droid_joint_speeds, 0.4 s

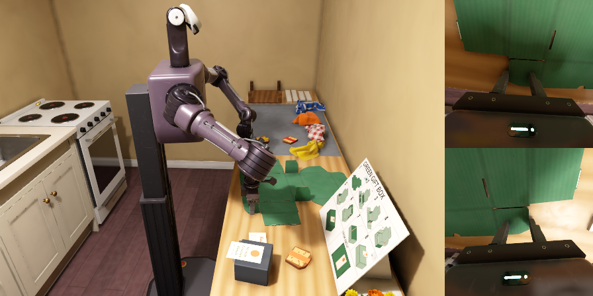R joints 64 35 -109 109 -58 -29 157, 311 -87 17, 0 9 -100, 1 -100 -9, 44. L joints 55 68 -99 114 -51 -24 127, 308 259 17, 0 -8 -100, 1 -100 8, 44. Torso joints 876. Base. Camera 215 -1198 870, -1 89 -45, 100 -1 -4

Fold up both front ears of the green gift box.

[0.07, 0.08, 0.13, 0.20, -0.09, 0.07, 0.10, 0.64, 0.09, 0.12, 0.11, 0.20, -0.15, 0.14, 0.11, 0.64, 0.001, 0.000, 0.000, 0.000]
